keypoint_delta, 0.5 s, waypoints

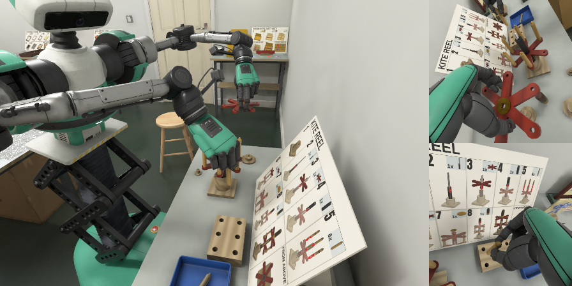R 23 335 454, 15 97 21, 66 6 -75, 1, tips 15 34 124, 16 58 125, 7 44 68, -9 41 60, -21 40 54. L 85 316 782, -1 100 0, -10 0 100, 55, tips 15 -11 125, 23 -81 126, 7 -82 126, -10 -43 56, -22 -41 51. Base. Camera 549, -2 52 86, 100 3 0

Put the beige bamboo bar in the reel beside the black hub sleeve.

R492438578464499503468499526t500504499i501496499m500500500r500500500l500500500 L500500500501500485498499515t501484498i501508500m499509498r500500500l501501501 B500500500
